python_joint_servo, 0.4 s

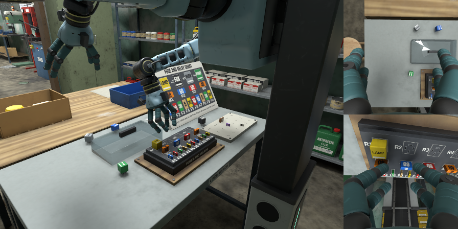R joints 59 3 -94 78 -98 88 -20, 297 53 132, -39 -8 -92, 14 -99 2, 37, tips 18 -26 130, 19 27 131, -19 25 130, -19 -25 131. L joints 113 86 -110 136 -108 74 -37, 436 295 367, 45 0 -89, 0 -100 0, 112, tips 19 66 131, 19 -66 131, -19 -66 131, -19 66 131. Torso joints 860. Base. Camera -220 600 491, 62 -69 -38, -74 -67 0
right.servo_j([1.034, 0.045, -1.647, 1.368, -1.703, 1.536, -0.354])
right.gripper.move(0.037)
right.move_thumb(0.018, -0.026, 0.130)
right.move_index(0.019, 0.027, 0.131)
right.move_middle(-0.019, 0.025, 0.130)
right.move_ring(-0.019, -0.025, 0.131)
left.servo_j([1.969, 1.501, -1.912, 2.377, -1.881, 1.291, -0.651])
left.gripper.move(0.112)
left.move_thumb(0.019, 0.066, 0.131)
left.move_index(0.019, -0.066, 0.131)
left.move_middle(-0.019, -0.066, 0.131)
left.move_ring(-0.019, 0.066, 0.131)
torso.move(0.860)
base.move(0.000, 0.000, 0.000)

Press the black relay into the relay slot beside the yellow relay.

right.servo_j([1.101, 0.269, -1.709, 1.567, -1.714, 1.600, -0.672])
right.gripper.move(0.038)
right.move_thumb(0.018, -0.027, 0.131)
right.move_middle(-0.019, 0.026, 0.131)
right.move_ring(-0.019, -0.026, 0.131)
left.servo_j([1.969, 1.504, -1.912, 2.377, -1.881, 1.291, -0.653])
